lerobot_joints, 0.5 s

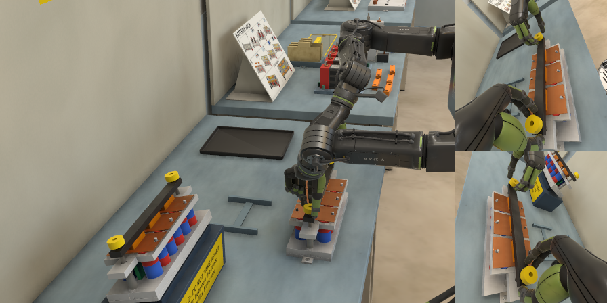R joints 93 12 -96 103 62 -60 54, 430 115 127, 0 -1 -100, 68 73 -1, 37, tips 15 21 124, 24 72 125, 7 73 125, -10 40 66, -21 39 60. L joints 87 70 -88 80 123 -74 -69, 474 381 128, 0 0 -100, -29 96 0, 37, tips 15 -21 124, 24 -72 125, 7 -72 125, -10 -40 66, -22 -39 60. Torso joints 430. Base. Camera 460 1640 822, 14 -90 -40, -99 -14 -4
{"right_j1.pos": 93.3, "right_j2.pos": 11.6, "right_j3.pos": -96.1, "right_j4.pos": 103.3, "right_j5.pos": 62.5, "right_j6.pos": -59.8, "right_j7.pos": 54.0, "right_grip.pos": 38, "right_thumb_x.pos": 14.7, "right_thumb_y.pos": 20.7, "right_thumb_z.pos": 124.3, "right_index_x.pos": 23.7, "right_index_y.pos": 72.1, "right_index_z.pos": 125.2, "right_middle_x.pos": 6.6, "right_middle_y.pos": 73.0, "right_middle_z.pos": 125.4, "right_ring_x.pos": -9.6, "right_ring_y.pos": 40.1, "right_ring_z.pos": 66.1, "right_little_x.pos": -21.1, "right_little_y.pos": 39.2, "right_little_z.pos": 59.5, "left_j1.pos": 87.1, "left_j2.pos": 70.4, "left_j3.pos": -88.4, "left_j4.pos": 79.9, "left_j5.pos": 123.3, "left_j6.pos": -73.6, "left_j7.pos": -69.1, "left_grip.pos": 38, "left_thumb_x.pos": 15.5, "left_thumb_y.pos": -20.6, "left_thumb_z.pos": 124.3, "left_index_x.pos": 23.8, "left_index_y.pos": -72.4, "left_index_z.pos": 125.3, "left_middle_x.pos": 6.6, "left_middle_y.pos": -72.4, "left_middle_z.pos": 125.1, "left_ring_x.pos": -10.0, "left_ring_y.pos": -40.4, "left_ring_z.pos": 65.9, "left_little_x.pos": -21.6, "left_little_y.pos": -39.4, "left_little_z.pos": 59.7, "t1.pos": 429.9, "forward.pos": 0.0, "left.pos": 0.0, "turn_left.pos": 0.0}

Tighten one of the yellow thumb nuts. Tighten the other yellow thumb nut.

{"right_j1.pos": 87.9, "right_j2.pos": 12.6, "right_j3.pos": -89.4, "right_j4.pos": 87.9, "right_j5.pos": 99.6, "right_j6.pos": -54.7, "right_j7.pos": -19.9, "right_grip.pos": 38, "right_thumb_x.pos": 14.7, "right_thumb_y.pos": 20.8, "right_thumb_z.pos": 124.3, "right_index_x.pos": 23.7, "right_index_y.pos": 72.1, "right_index_z.pos": 125.2, "right_middle_x.pos": 6.6, "right_middle_y.pos": 72.8, "right_middle_z.pos": 125.4, "right_ring_x.pos": -9.6, "right_ring_y.pos": 40.2, "right_ring_z.pos": 66.1, "right_little_x.pos": -21.0, "right_little_y.pos": 39.4, "right_little_z.pos": 59.1, "left_j1.pos": 90.0, "left_j2.pos": 81.1, "left_j3.pos": -92.3, "left_j4.pos": 102.3, "left_j5.pos": 95.6, "left_j6.pos": -51.2, "left_j7.pos": -9.8, "left_grip.pos": 38, "left_thumb_x.pos": 15.8, "left_thumb_y.pos": -20.0, "left_thumb_z.pos": 124.4, "left_index_x.pos": 23.7, "left_index_y.pos": -72.6, "left_index_z.pos": 125.3, "left_middle_x.pos": 6.6, "left_middle_y.pos": -72.6, "left_middle_z.pos": 125.2, "left_ring_x.pos": -10.0, "left_ring_y.pos": -40.4, "left_ring_z.pos": 66.0, "left_little_x.pos": -21.4, "left_little_y.pos": -39.4, "left_little_z.pos": 59.8, "t1.pos": 427.8, "forward.pos": 0.0, "left.pos": 0.2, "turn_left.pos": 0.0}
